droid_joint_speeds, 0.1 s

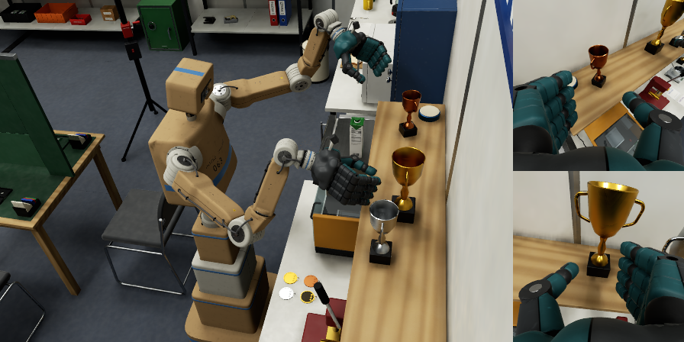R joints 63 42 98 31 -88 102, 737 -315 719, 94 2 -34, 6 -99 11, 73, tips 0 -51 181, 43 48 184, 14 48 184, -14 48 184, -43 48 184. L joints 80 44 79 -115 97 -93, 691 212 784, 70 -51 -50, -59 -81 0, 88, tips 0 58 180, 43 -56 184, 14 -56 184, -14 -56 184, -43 -56 184. Torso joints 702. Camera 821 -1448 1794, -27 70 -66, 96 26 -12

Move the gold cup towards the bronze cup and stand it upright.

[0.05, -0.18, -0.50, -0.15, 0.39, -0.25, 0.59, 0.000, 0.045, -0.005, 0.000, -0.020, 0.000, 0.000, -0.020, 0.000, 0.000, -0.020, 0.000, 0.000, -0.020, 0.000, 0.00, 0.00, 0.01, 0.00, 0.00, 0.01, 0.43, 0.000, 0.000, 0.000, 0.000, 0.000, 0.000, 0.000, 0.000, 0.000, 0.000, 0.000, 0.000, 0.000, 0.000, 0.000, 0.000]
